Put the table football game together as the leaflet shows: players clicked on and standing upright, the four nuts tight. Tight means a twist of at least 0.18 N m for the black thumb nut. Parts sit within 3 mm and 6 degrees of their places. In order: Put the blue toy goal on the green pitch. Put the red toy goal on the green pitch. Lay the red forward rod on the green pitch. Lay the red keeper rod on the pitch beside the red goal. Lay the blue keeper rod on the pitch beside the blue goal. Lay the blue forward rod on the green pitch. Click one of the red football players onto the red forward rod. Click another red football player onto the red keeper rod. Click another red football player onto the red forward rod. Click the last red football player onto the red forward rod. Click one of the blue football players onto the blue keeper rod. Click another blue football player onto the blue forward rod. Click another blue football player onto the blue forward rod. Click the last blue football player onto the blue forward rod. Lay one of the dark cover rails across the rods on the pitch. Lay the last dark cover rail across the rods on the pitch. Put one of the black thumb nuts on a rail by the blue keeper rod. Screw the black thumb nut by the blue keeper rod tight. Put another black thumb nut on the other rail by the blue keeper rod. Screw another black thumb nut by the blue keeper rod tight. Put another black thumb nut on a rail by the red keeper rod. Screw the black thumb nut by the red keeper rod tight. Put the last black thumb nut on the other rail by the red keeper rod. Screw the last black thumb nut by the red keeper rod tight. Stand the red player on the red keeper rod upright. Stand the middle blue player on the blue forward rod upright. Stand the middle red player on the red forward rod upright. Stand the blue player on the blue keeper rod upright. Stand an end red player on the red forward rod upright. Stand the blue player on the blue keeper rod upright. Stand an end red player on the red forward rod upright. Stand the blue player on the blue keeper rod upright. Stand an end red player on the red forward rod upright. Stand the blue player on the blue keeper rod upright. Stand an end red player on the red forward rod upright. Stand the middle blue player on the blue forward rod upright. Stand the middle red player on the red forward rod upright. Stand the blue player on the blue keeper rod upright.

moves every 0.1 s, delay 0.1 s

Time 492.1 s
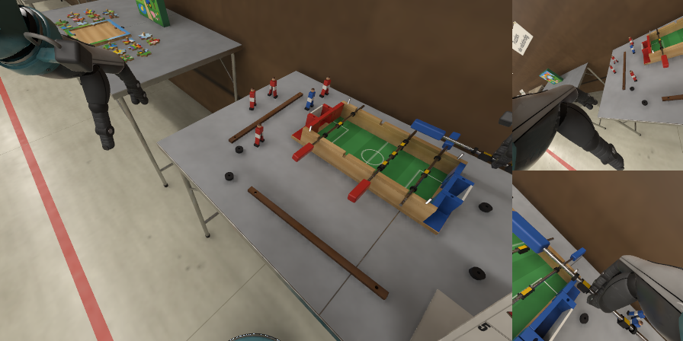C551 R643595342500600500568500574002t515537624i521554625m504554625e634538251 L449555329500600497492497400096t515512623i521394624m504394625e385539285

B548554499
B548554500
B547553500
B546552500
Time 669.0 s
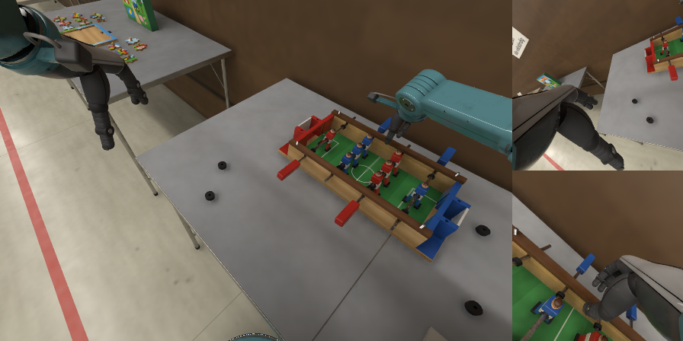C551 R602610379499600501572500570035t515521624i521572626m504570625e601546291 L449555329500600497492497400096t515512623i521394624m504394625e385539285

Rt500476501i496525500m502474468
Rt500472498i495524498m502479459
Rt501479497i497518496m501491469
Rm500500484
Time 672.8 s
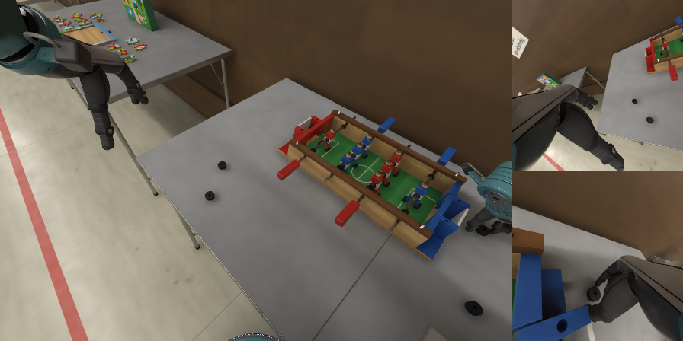C551 R645631316500600500600500491027t515518624i515576625m506543574e632547255 L449555329500600497492497400096t515512623i521394624m504394625e385539285

hold
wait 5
R501501500t500505500i500496500
hold
Rt500505500i500496500
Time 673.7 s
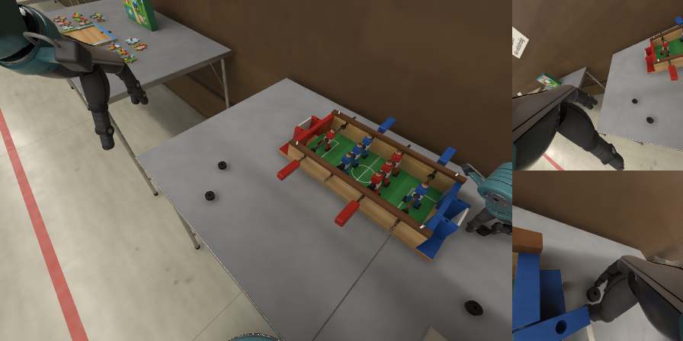C551 R645631316500600500600500491023t515521624i515574625m506543574e632547255 L449555329500600497492497400096t515512623i521394624m504394625e385539285

Rt500504500i500496500
Rt500504500i500496500
Rt500504500i500495500
Rt500504500i500495500
Rt500504500i500495500
Rt500504500i500494500
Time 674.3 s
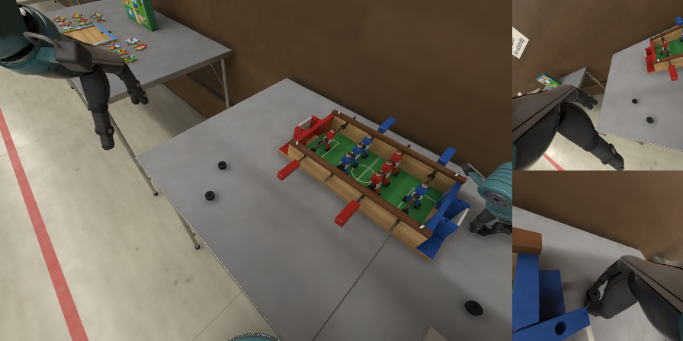C551 R645631316500600500600500491014t516528624i515569626m506543574e632547255 L449555329500600497492497400096t515512623i521394624m504394625e385539285

Rt500504500i500494500
R499501500t499501500i500496500
Rt500505498i501493498m500500499
Rt501511497i502487496m500500497
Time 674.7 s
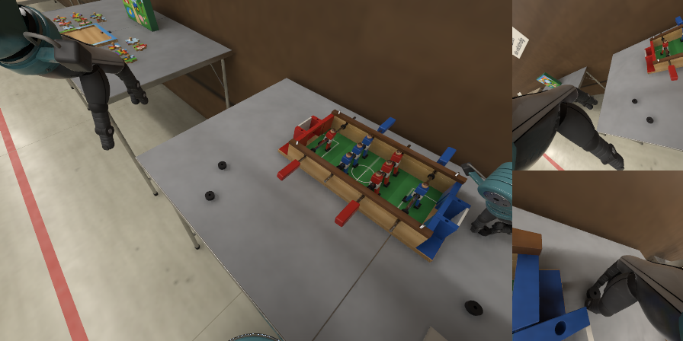C551 R645630316500600500600500491011t515529625i515568626m506543574e632547255 L449555329500600497492497400096t515512623i521394624m504394625e385539285

Rt502517494i503482494
R500493500500498500500t501516495i502484495m500500497
R500480501500497500500t501516495i502484495m500500497
R499470505500490500500m500500497
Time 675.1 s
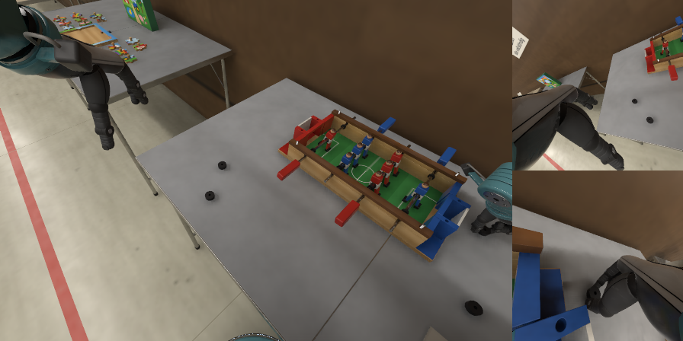C551 R645627316500600500600500493009t516531624i515565625m506543570e633546253 L449555329500600497492497400096t515512623i521394624m504394625e385539285

R496468509500479500500m500500497
R495471513500471500500
R494478515500466500500m500500497
R493484516500463500500
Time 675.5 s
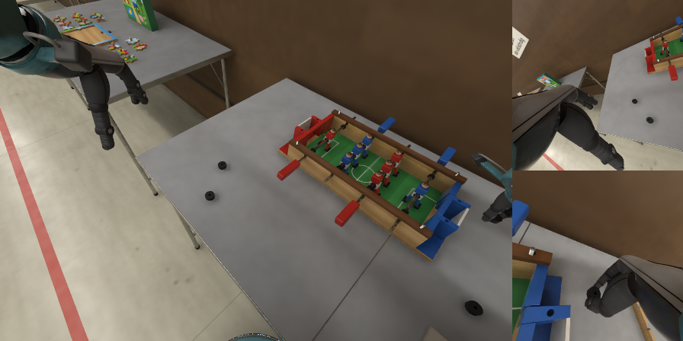C551 R643616320500600500597500525009t516531624i515565625m506543567e636541246 L449555329500600497492497400096t515512623i521394624m504394625e385539285

R493486517500463500500m500500497
R494487516500463500500
R494488516500463501500
R494488516500462501500m500501499
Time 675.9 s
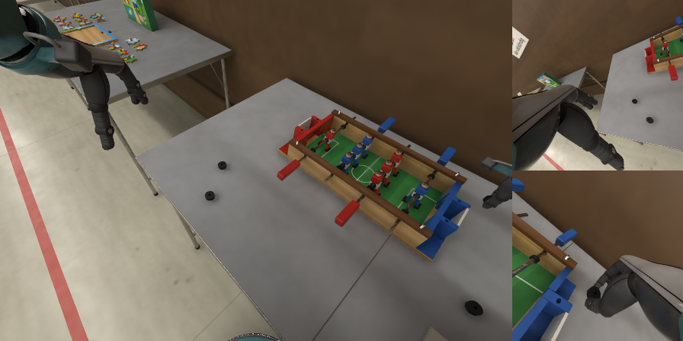C551 R640610327501600499569500572009t516531624i515565625m506543564e637539240 L449555329500600497492497400096t515512623i521394624m504394625e385539285

R494488516500462501500e501493497
R494488516501463500500
R494487516501464500500
R494488515500464500500
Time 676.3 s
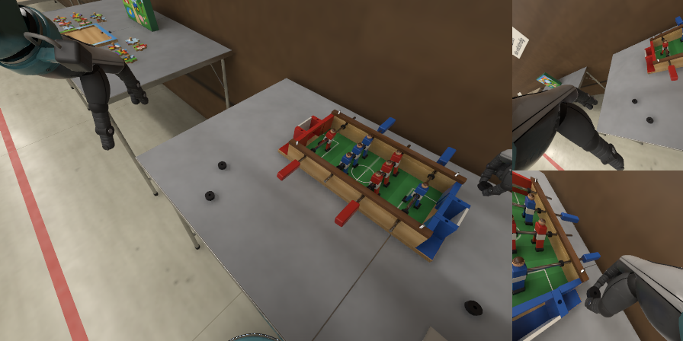C551 R637605335500600499516501599009t516531624i515565625m506544563e637537241 L449555329500600497492497400096t515512623i521394624m504394625e385539285

R494488516500464500500
R494489516500464500500
R493490516500463500500
R493494516501464500500
